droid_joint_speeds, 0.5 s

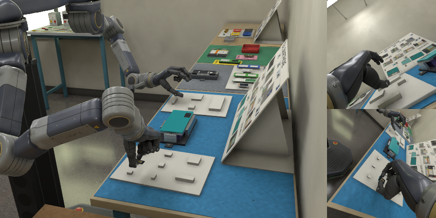R joints 55 48 -56 86 80 -102 -71, 447 -236 49, 0 0 -100, 1 100 0, 4, tips 18 33 107, 19 59 108, 7 45 64, -9 41 58, -21 40 53. L joints 95 69 -147 105 -107 -60 157, 440 263 79, 89 -21 -41, -40 10 -91, 61, tips 15 -9 124, 24 -85 125, 7 -85 125, -10 -40 66, -21 -39 59. Torso joints 542. Base. Camera 749 -922 528, -29 87 -40, 95 30 -4

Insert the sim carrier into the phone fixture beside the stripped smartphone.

[-0.35, -0.08, -0.08, 0.26, -0.06, 0.22, 0.44, 1.00, 0.000, 0.000, 0.000, 0.000, 0.000, 0.000, 0.000, 0.000, 0.000, 0.000, 0.000, 0.000, 0.000, 0.000, 0.000, 0.00, 0.00, 0.00, 0.00, 0.00, 0.00, 0.00, 0.36, 0.000, 0.000, 0.000, 0.000, 0.000, 0.000, 0.000, 0.000, 0.000, 0.000, 0.000, 0.000, 0.000, 0.000, 0.000, 0.001, 0.000, 0.000, 0.000]
